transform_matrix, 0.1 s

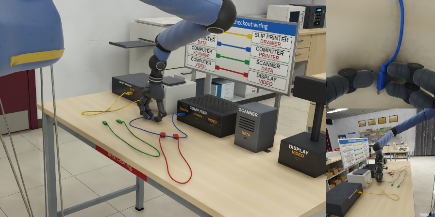R 727 -7 806, 3 12 -99, 10 99 13, 16, tips 0 -20 158, 15 19 160, -15 18 160. Base. Camera -562 -1204 1426, 72 63 -31, 67 -74 4
matrix: -0.995 0.098 0.028 0.727 0.101 0.987 0.124 -0.007 -0.015 0.127 -0.992 0.806; gripper: 0.016; thumb: 0.000 -0.020 0.158; index: 0.015 0.019 0.160; middle: -0.015 0.018 0.160
base: 0.000 0.000 0.000

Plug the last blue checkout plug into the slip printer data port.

matrix: -0.995 0.101 0.005 0.727 0.101 0.995 0.022 -0.008 -0.003 0.022 -1.000 0.805; gripper: 0.023; thumb: 0.000 -0.023 0.159; index: 0.015 0.022 0.160; middle: -0.015 0.022 0.160
base: 0.000 0.000 -0.001
